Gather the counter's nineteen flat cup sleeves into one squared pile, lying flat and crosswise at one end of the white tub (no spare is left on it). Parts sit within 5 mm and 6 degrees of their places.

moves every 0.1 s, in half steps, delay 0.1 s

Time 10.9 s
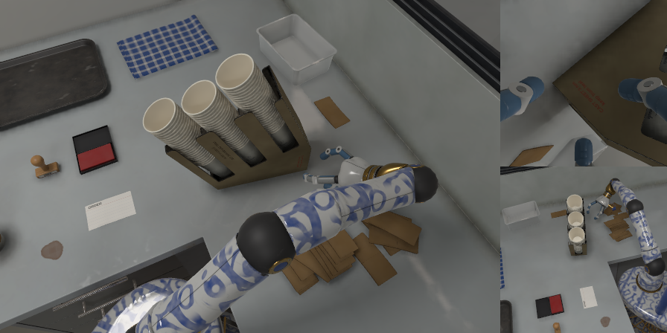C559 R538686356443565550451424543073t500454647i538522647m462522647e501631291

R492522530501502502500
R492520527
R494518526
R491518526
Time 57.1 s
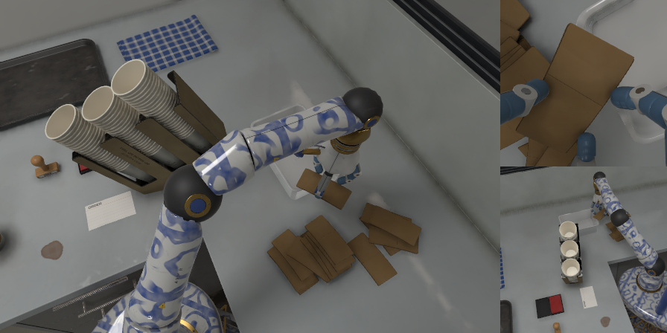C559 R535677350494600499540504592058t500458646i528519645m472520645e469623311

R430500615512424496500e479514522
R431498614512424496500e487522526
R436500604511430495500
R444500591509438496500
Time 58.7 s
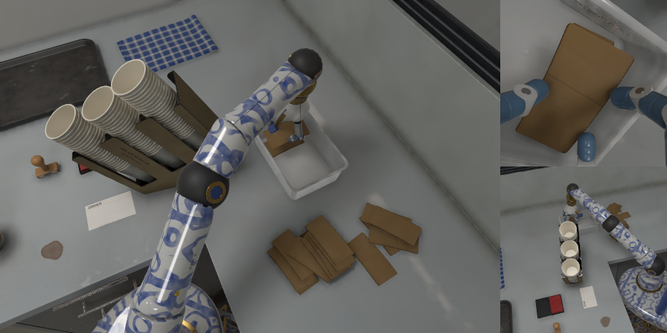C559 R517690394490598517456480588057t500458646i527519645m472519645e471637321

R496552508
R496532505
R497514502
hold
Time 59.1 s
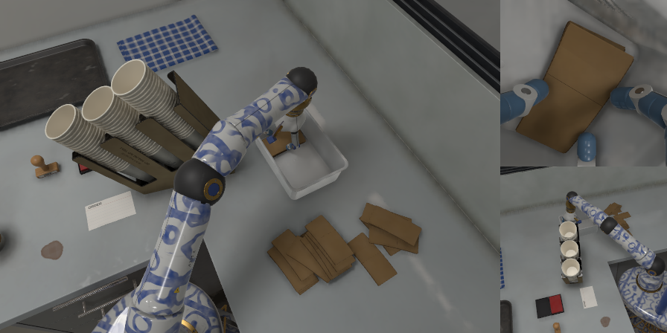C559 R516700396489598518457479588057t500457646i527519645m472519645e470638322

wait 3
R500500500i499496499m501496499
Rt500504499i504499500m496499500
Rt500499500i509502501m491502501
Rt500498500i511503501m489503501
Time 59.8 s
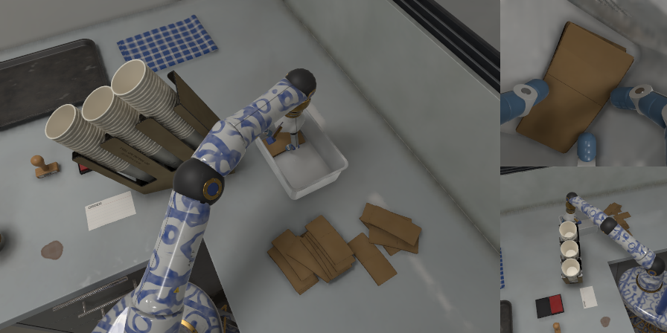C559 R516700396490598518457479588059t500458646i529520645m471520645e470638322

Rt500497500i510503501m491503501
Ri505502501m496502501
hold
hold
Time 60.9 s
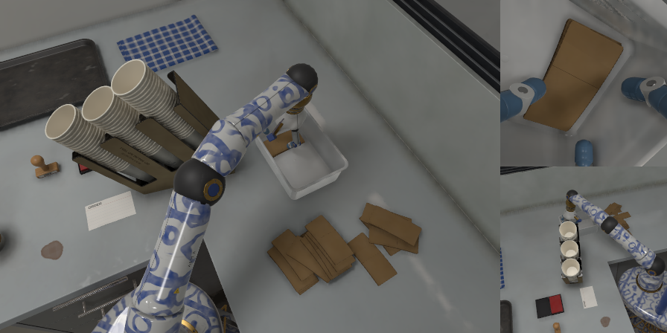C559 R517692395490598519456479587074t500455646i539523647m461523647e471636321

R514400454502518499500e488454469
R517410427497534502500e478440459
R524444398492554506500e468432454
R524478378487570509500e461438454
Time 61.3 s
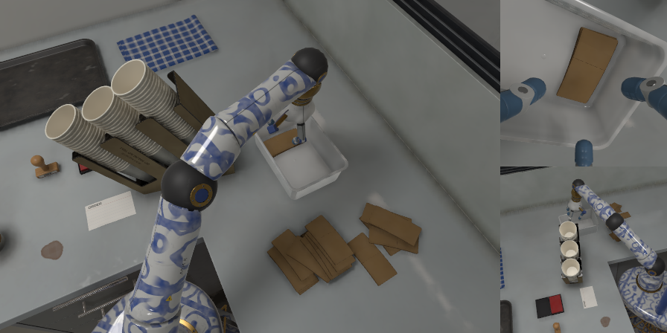C559 R520674381494598520478479595074t500455646i539523647m461523647e466624313

R524498371482578510500
R524504368481580508500
R524506368482580505500
R522504367481580504500
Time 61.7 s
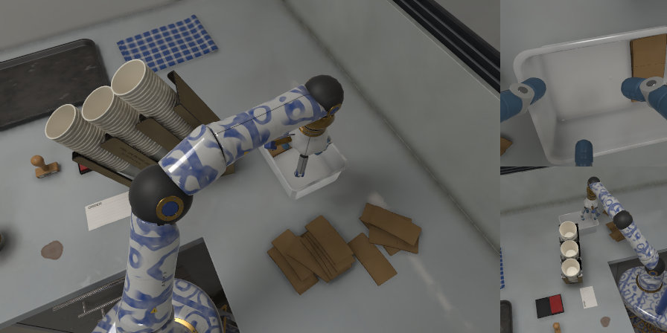C559 R526675354497599512534490594074t500455646i539523647m461523647e459613303

R524504368482580503500e476478476
R522508372483578500500
R518526394486566500500
R514544419489548498500
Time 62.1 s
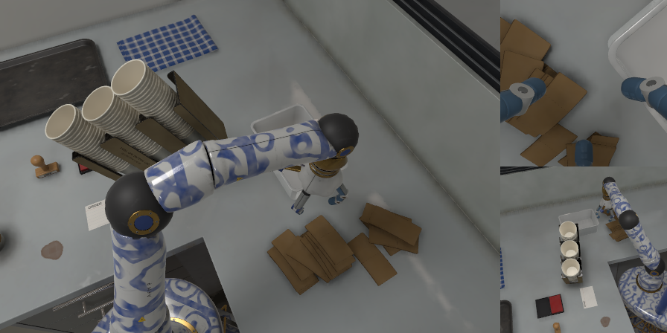C559 R530677328499600503577498564074t500455646i539523647m461523647e455609298

R509552457492526499500
R501544484
R500528497497502500500
hold
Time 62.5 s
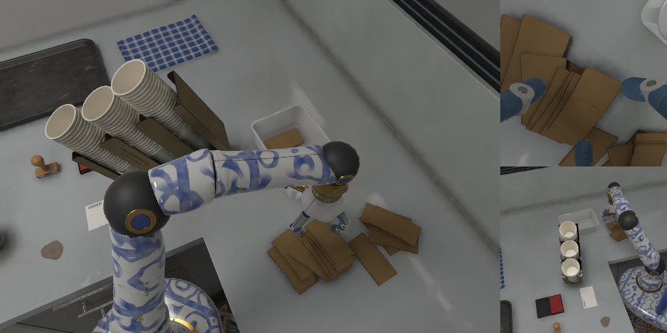C559 R531686322500600500584500554074t500455646i539523647m461523647e454610299

R500500500
hold
hold
hold
R520516498498500504500t500495501i505502500m495502500
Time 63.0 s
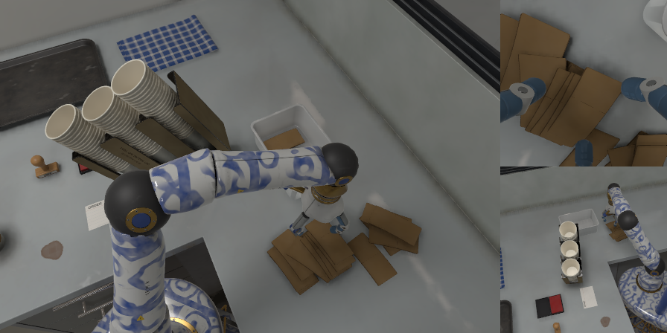C559 R531686322500600500584500554074t500455646i539523647m461523647e454610300

R543532492496500508500
R561548489492500510500t500496500e569550542
R562552488494500509500e572554540
R543550492496500505500
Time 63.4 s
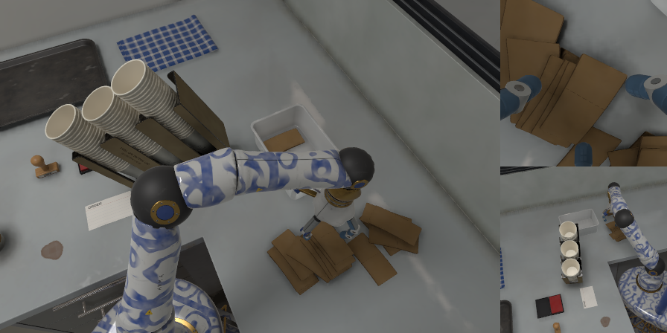C559 R540693321494600495584507554084t500450647i543524647m457525647e467619307

R520540493498500501500
R500522497
hold
hold
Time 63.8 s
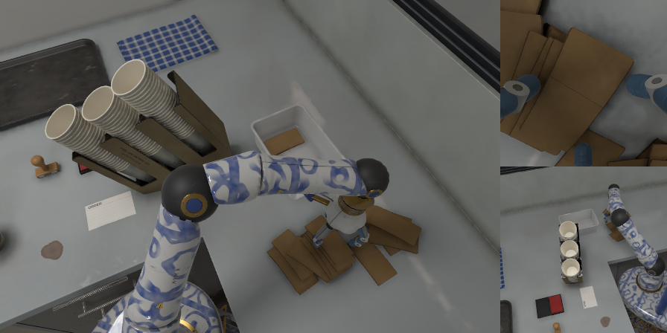C559 R544700320493600494584509554084t500450646i543525647m457525647e470622309

hold
hold
R500502500t500503500i498499500m502499500
Rt500509500i493496500m507496500
R500502500t500512500i489494500m510494500
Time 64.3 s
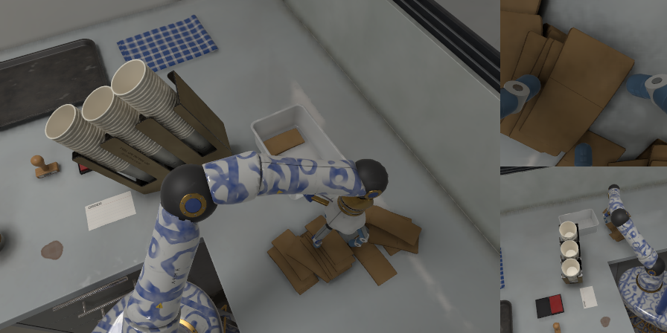C559 R544701320493600494584509554082t500452647i543524647m457524647e470622309

Rt500512500i489494500m511494500
Rt500503500i496498499m504498499
Rt500507498i492495497m508495497
Rt500511497i488492496m513492496
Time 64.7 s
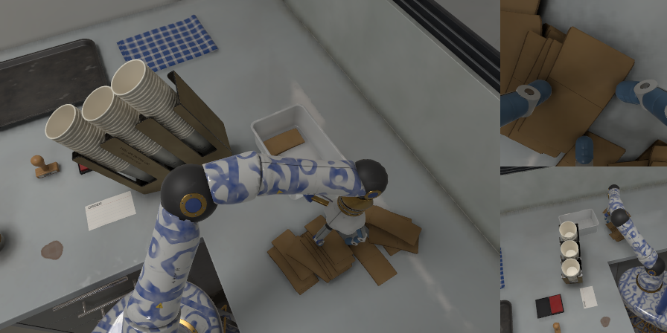C559 R544701320493600494584509554064t500459647i534520647m466521647e470622309

Rt500513497i488492496m513491496
hold
Ri494492498
Rt500513497m505492498
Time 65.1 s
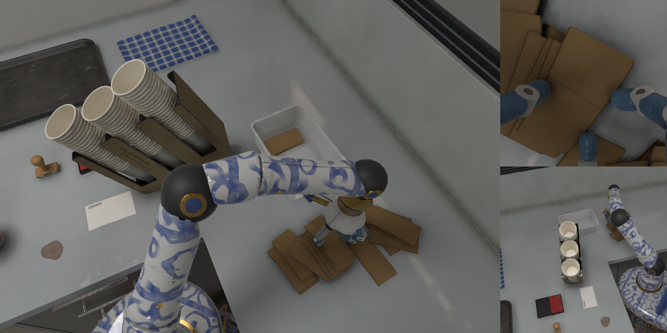C559 R544701320493600494584509554056t500459647i527520645m474521645e470622309

hold
R502496499
R503480500
R504460502
R503440505
R505430507500498500500
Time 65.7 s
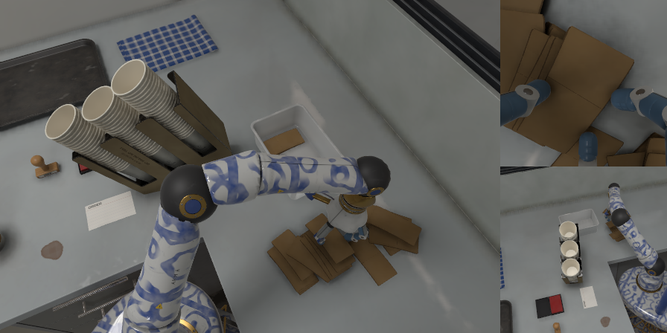C559 R545695320493600494584509554056t500459647i527521645m474521645e470620307

R499422516501492502500
R491424533503482500500
R474442564506462501500e488496501
R456466594508444501500
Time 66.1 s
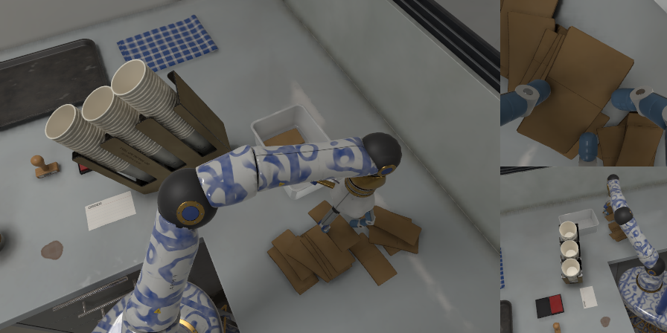C559 R544679325494600495578508562056t500459647i527521645m474521645e469618305

R445486612511432502500
R441494617510426500500
R439498619512424499500
R439502621512424499500
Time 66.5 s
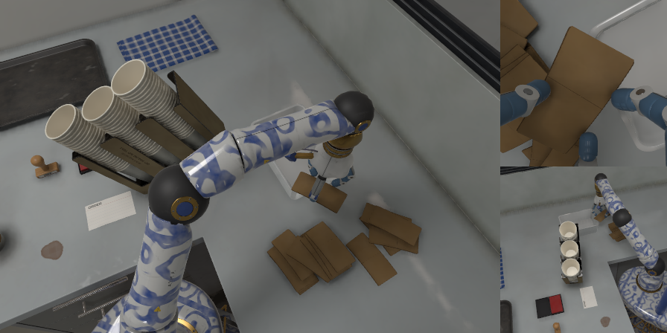C559 R532676348495600499539503592056t500459647i527521645m474521645e465619308

R440500620512424499500
R440500620510424498500
R443500611511430495500e499538537
R451500598509438496500e504544534
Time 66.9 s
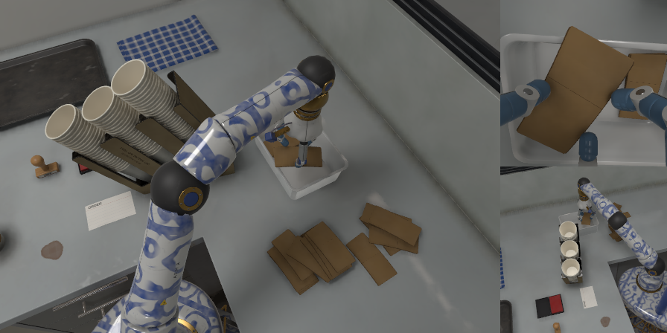C559 R520676373496600503485497599056t500459647i526521645m474521645e465626315

R462502575508454497500
R477502551506470498500
R487500524504484499500
hold
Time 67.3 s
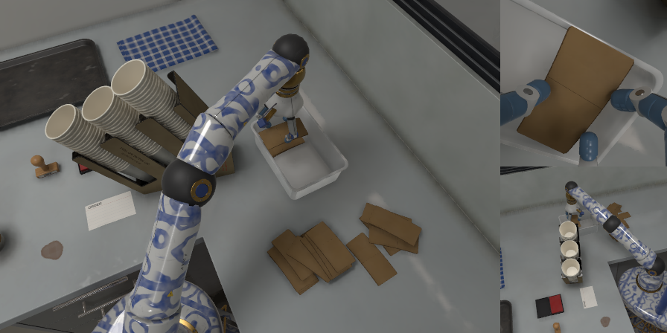C559 R512676387498600506456493590056t500459647i526521645m474521645e467632319

hold
hold
R518510515511500505500
R530528528519500509500
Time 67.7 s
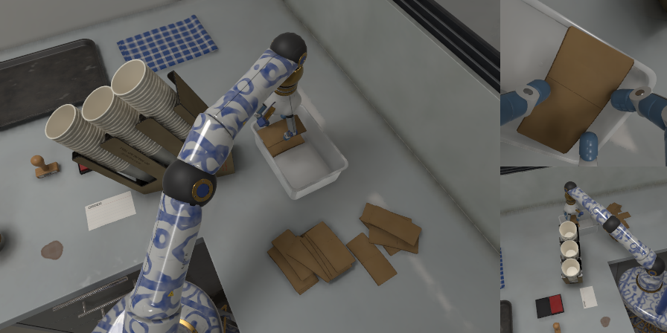C559 R512677388497600508455492589056t500459647i526521645m474521645e468632319

R526558530517500510500
R510582528510500508500
R498584521
R496572515
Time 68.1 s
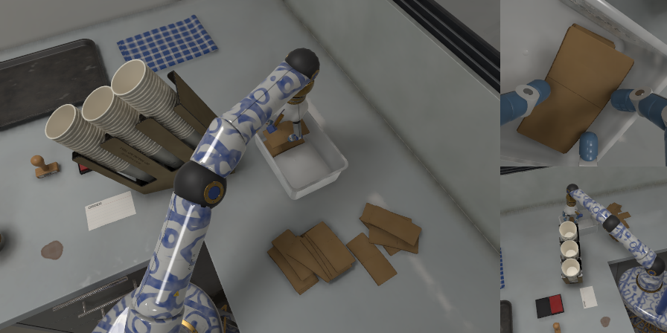C559 R516690394491598517456481588056t500459647i526521645m474521645e471636321

R496550508
R496530505502500499500
R497514502
hold
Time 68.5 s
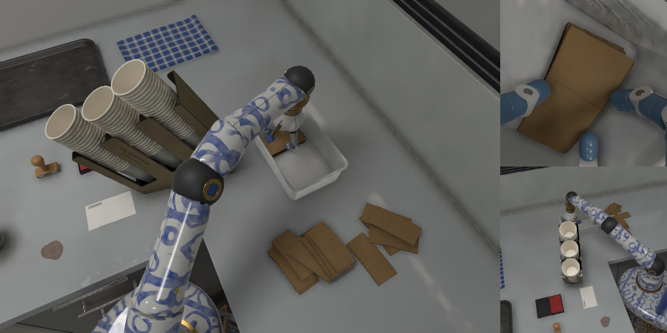C559 R515699396491598518456480588056t500459647i526521645m474521645e469637322

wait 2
Rt500511497i496494498m504494498
Rt500505499i502498500m498498500
Rt500499499i510502501m491502501
Rt500496500i512503502m488503502
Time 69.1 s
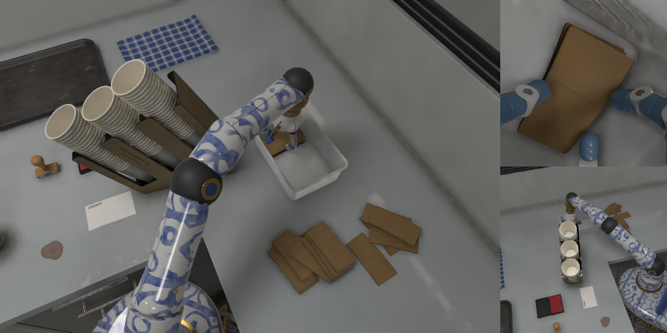C559 R515699396491598518456480588058t500459646i528521645m472521645e469637322

Ri512503501m488503501
Ri506501500m493501500
Rm497499500
Ri500499500
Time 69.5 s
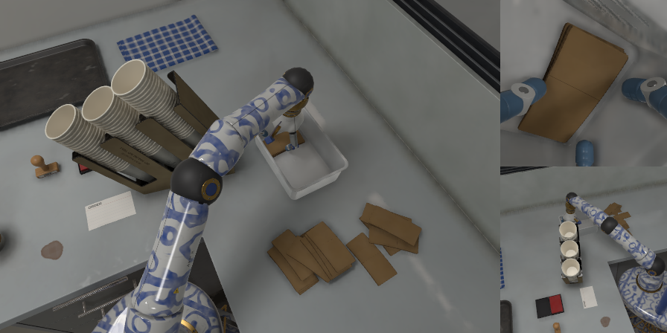C559 R515699396491598518456480588074t500455647i539523646m461522646e469637322

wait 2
R503478498
R505454494
R508422487503502498500
R510404476505504497500e497466478
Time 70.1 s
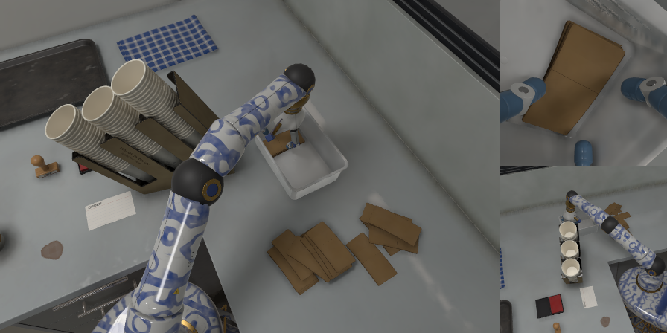C559 R516693395492598518456480588074t500455647i539522646m461522646e470634320

R514402446502520499500e484448467
R519418416496538505500e473436455
R523452386490558507500e466430448
R525484372487570509500e462438449
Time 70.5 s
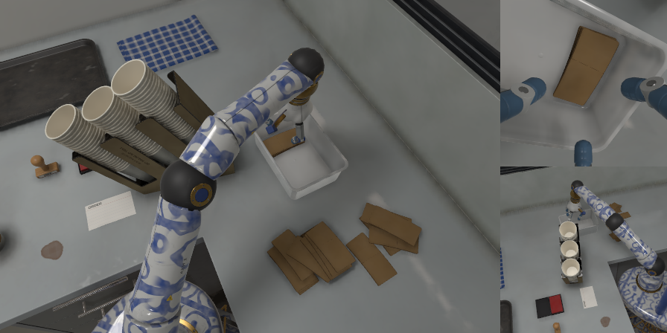C559 R520675382495598520474479594074t500455647i539522646m461522646e465622311

R525502365484576509500
R524504363481578508500
R524504363483578507500
R525504365483578504500
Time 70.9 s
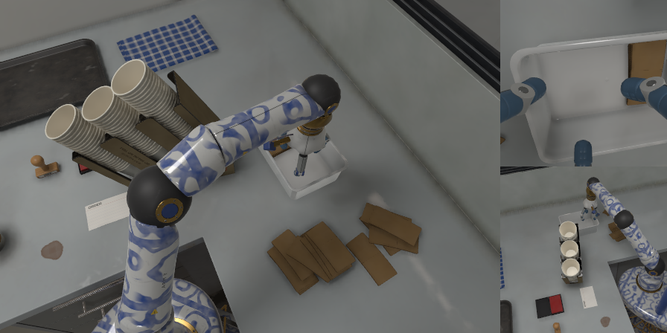C559 R525675354497599512528489595074t500455647i539522646m461522646e458611300

R527504364482578503500e481476469
R524508368484576502500e484484477
R519526389486564500500e488492486
R513546415490548500500e494498499
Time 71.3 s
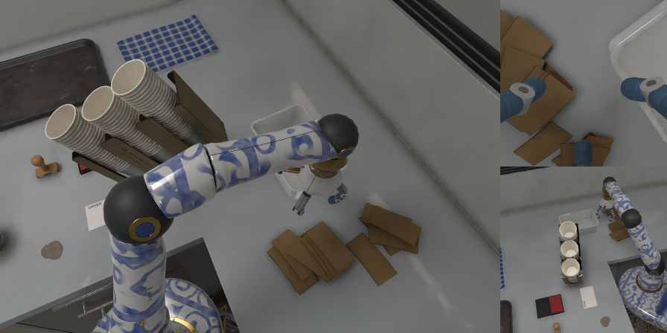C559 R530676327499600504574498568074t500455647i539522646m461522646e455607294

R508552453492528499500
R505546482
R500528497
hold
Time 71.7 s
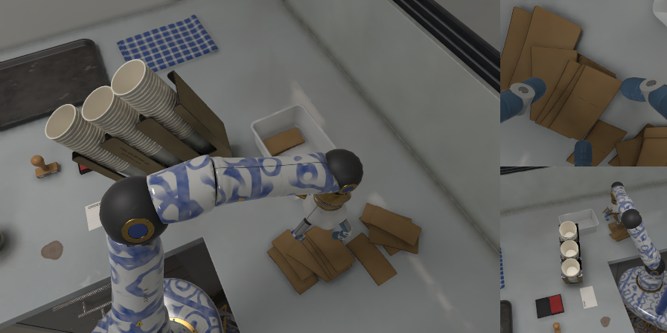C559 R532686318500600500584500554074t500455647i539522646m461522646e455608296

hold
hold
hold
hold
R520516498498500501500t500495500i505503500m496503500
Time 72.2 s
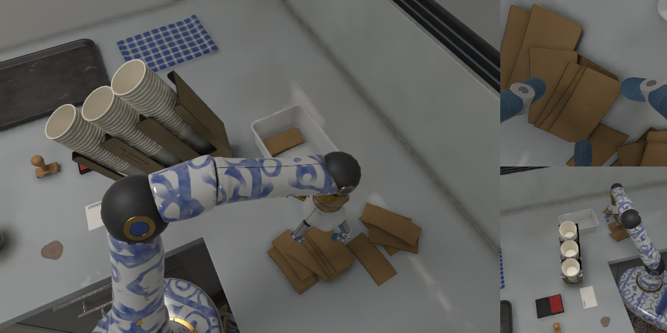C559 R532686318500600500584500554074t500455647i539522646m461522646e455608296

R544534493495500503500
R562548488492500506500
R564552487492498506500
R542550490
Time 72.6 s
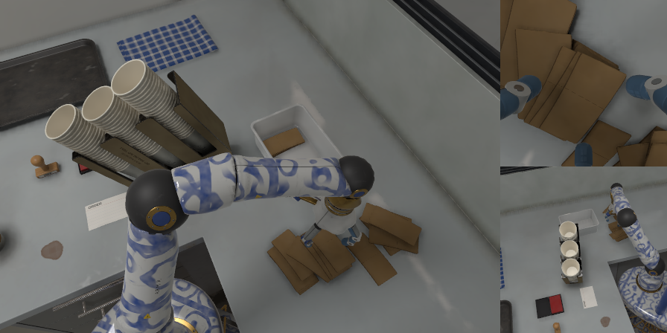C559 R541694316497600495584505554083t500450647i543525647m457525646e467616304

R518540495
R503522498
hold
hold
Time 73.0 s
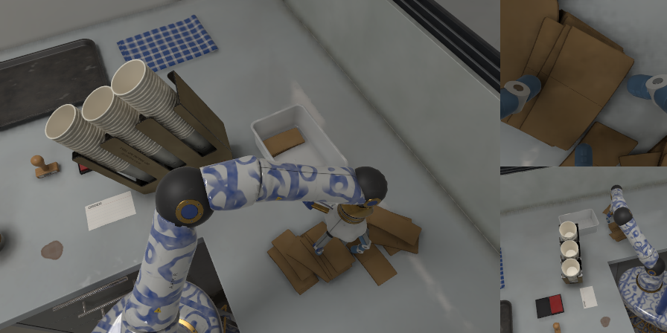C559 R545701315496600494583506555084t500450647i543525646m457525646e470619306

hold
hold
hold
R499500498t500506500i495497500m505497500
R500502500t500511500i490494500m510494500
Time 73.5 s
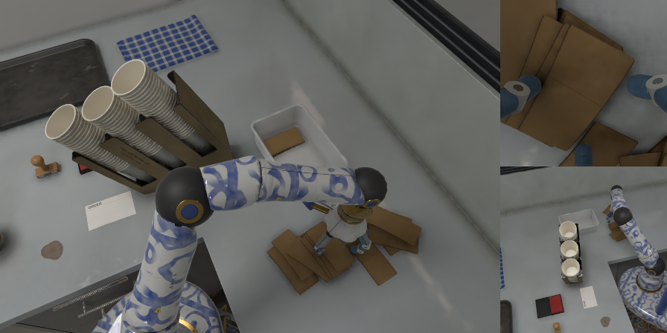C559 R545701315496600494583506555082t500452647i543525647m458524646e469618305

R500502500t500512500i490494500m510494500
Rt500501500i499499500m501499500
Rt500505499i495497499m506496499
Rt500509498i489494497m511493497
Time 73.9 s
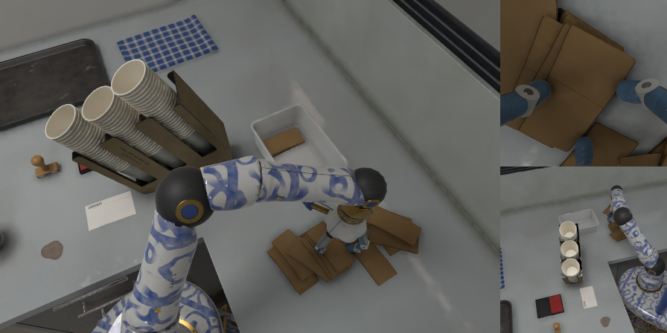C559 R545701315496600494583506555066t500459647i535520646m465521647e469618306

Rt500513497i485491496m515491496
hold
hold
hold
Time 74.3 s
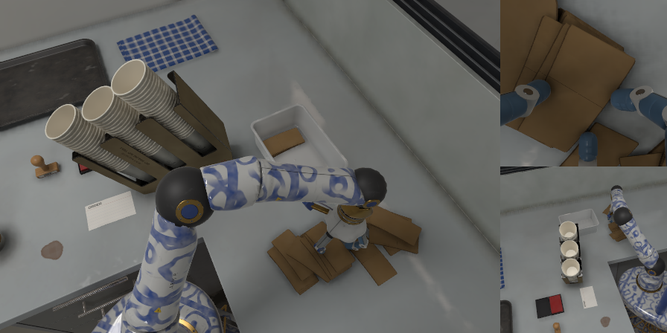C559 R545701315496600494583506555055t500459647i526520645m474521645e469618306

hold
hold
hold
hold
R501480502
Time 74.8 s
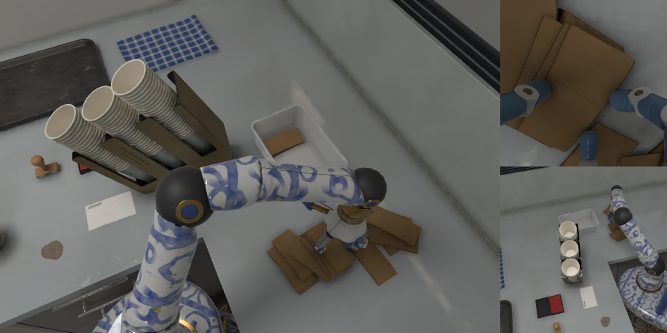C559 R545701315496600494583506555054t500459647i525520645m476520645e469618306

R501456502e497496495
R502436503
R500426507
R497420520501492502500
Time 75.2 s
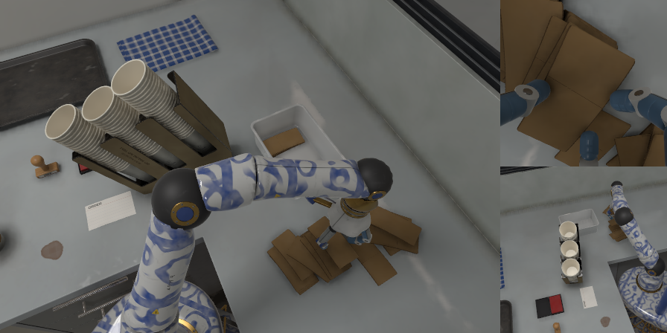C559 R545689316496600494583506555054t500459647i525520645m476520645e468617303

R489422537501480502500
R472444571504460502500
R455468600507442503500
R445486620510432503500t500498502i507502503m492502503
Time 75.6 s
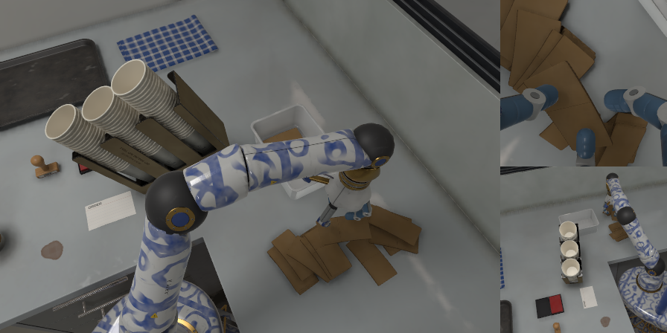C559 R540677330497600496566505575037t500471644i521513643m479513643e466615302

R443496623510428503500e484512523
R452500602508440501500t500495502e487514524
R473502556506468501500
R493500515503490500500
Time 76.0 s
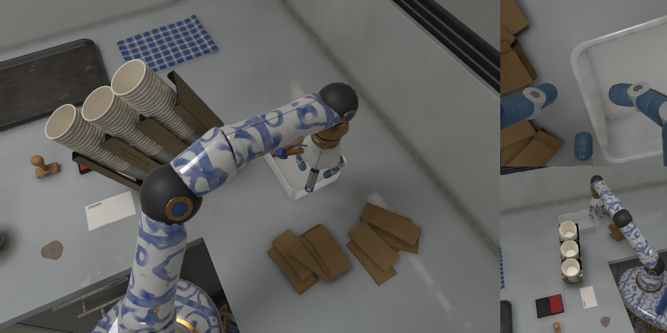C559 R530676350497600499532502595053t500465647i530517647m470517647e464617306

hold
hold
R507500495500514500500t500499500i501501500
R514500488499530498500t500494500i506503500m495503500
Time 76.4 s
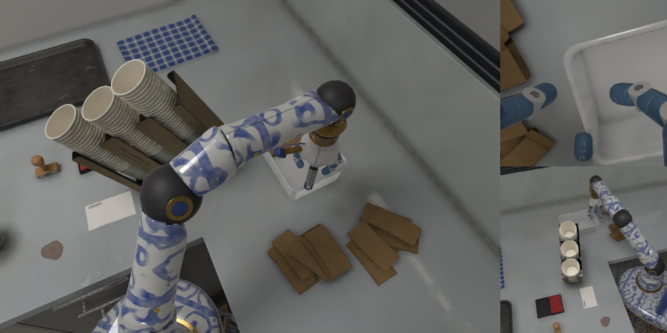C559 R531676349497600500534501594054t500465647i530517647m470517647e464617306

R523498481499552498500t500488500i511506500m490506500
R530498474497570500500t500487500i512507500m488507500
R539498468497582500500
R540500467497588500500
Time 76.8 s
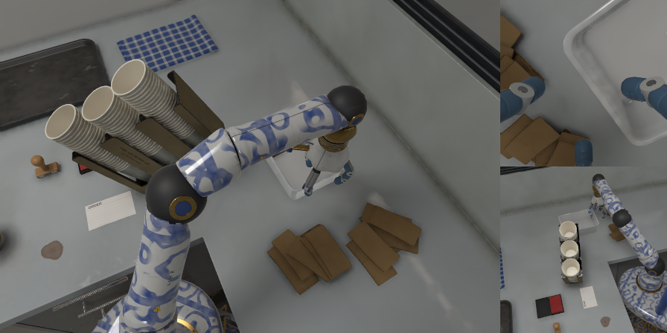C559 R537676344497600500573503569080t500451647i542524647m459524647e467619307

R542498466498590497500e518518512
R542498466498590497500e519520513
R540500467499590498500
R540500467499590498500
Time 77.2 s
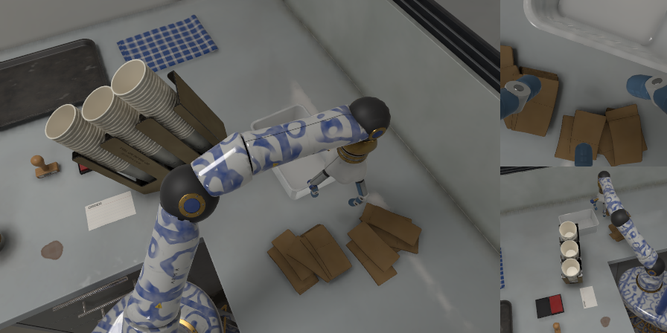C559 R545676337497600500599503510083t500450647i543525647m457525647e471623309

R541500464499590498500
R540500467498590497500
R540504467498590497500
R540508467499590498500e532526507
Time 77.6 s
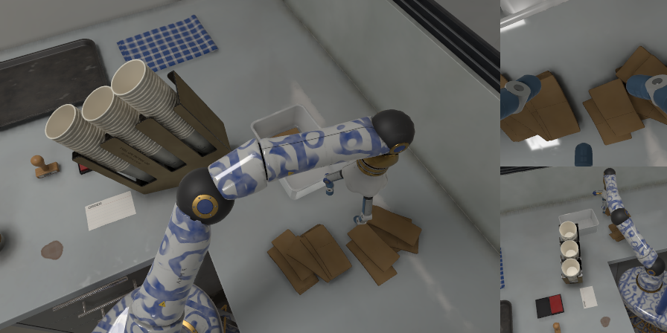C559 R554676330498600500585501447083t500450647i543525647m457525647e477626309

R542512466499590498500
R542516466499590498500
R542518466499590498500
R540520467499590498500
